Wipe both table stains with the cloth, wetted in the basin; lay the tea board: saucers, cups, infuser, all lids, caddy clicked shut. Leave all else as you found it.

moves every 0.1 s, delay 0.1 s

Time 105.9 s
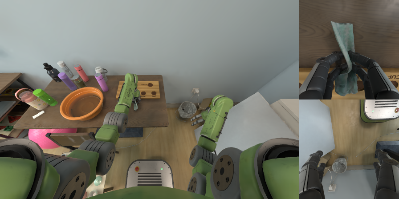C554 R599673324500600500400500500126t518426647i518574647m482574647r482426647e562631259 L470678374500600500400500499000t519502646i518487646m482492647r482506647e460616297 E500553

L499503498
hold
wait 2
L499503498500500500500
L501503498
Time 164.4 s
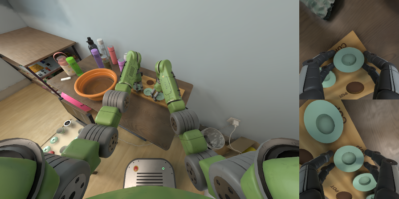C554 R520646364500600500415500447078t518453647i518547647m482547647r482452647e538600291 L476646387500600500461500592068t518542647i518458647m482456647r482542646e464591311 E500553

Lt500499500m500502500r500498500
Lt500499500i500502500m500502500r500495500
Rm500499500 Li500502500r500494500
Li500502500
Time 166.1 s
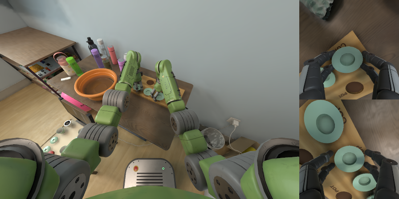C554 R520646365500600500415500447078t518453647i518547647m482547647r482453647e538600291 L476646388500600500461500592061t518538647i518461647m482461647r482538646e464591312 E500553

Lm500492500r500509500
Lm500492500r500511500
Lm500496500r500510500
Lr500507500
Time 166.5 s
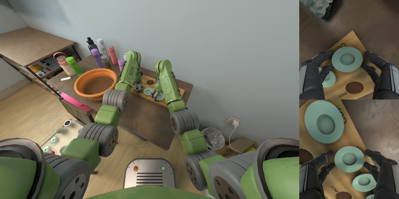C554 R520646365500600500415500447078t518453647i518547647m482547647r482453647e538600291 L476646388500600500461500592076t518546647i518454647m482455647r482545647e464590312 E500553

Lm500498500r500505500
L500500497
L501499496r500502500
Lr500501500
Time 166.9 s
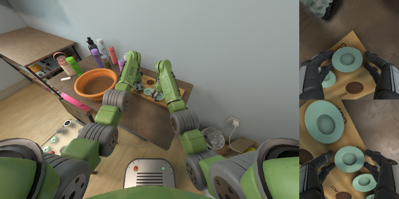C554 R520646364500600500415500447078t518453647i518547647m482547647r482453647e538600291 L476646388500600500461500592077t518546647i518454647m482454647r482551647e464591312 E500553

L500499498r500498500
Lm500501500r500496500
hold
Rr500501500
hold
Lr500499500
L501499498
hold
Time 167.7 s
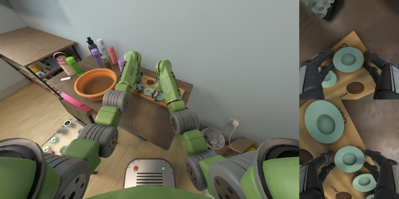C554 R520646364500600500415500447078t518453647i518547647m482547647r482453646e539600291 L476646387500600500461500592077t518546647i518454647m482453647r482548647e464591311 E500553

hold
L500499499
hold
Lt500496500i500505500m500505500r500495500
hold
Lt500496500i500505500m500505500r500495500
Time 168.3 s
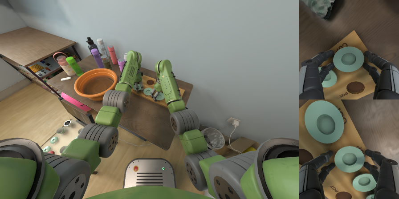C554 R520646364500600500415500447078t518453647i518547647m482547647r482453646e539600291 L477646387500600500461500592071t518543647i518457647m482457647r482544647e465591311 E500553

Lt500496500i500505500m500505500r500495500
Lt500499500i500502500m500502500r500498500
Lt500499500i500502500m500502500r500498500
Lt500499500i500502500m500502500r500498500
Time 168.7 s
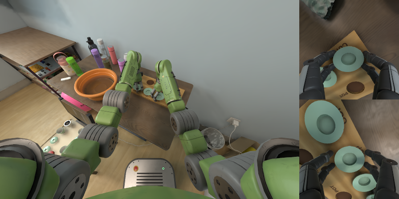C554 R520646364500600500415500447078t518453647i518547647m482547647r482453646e539600291 L477646387500600500461500592063t518540647i518461647m482461647r482541647e465591311 E500553

hold
Lr500498500
Lt500499500
hold
hold
L500499500
L500499502
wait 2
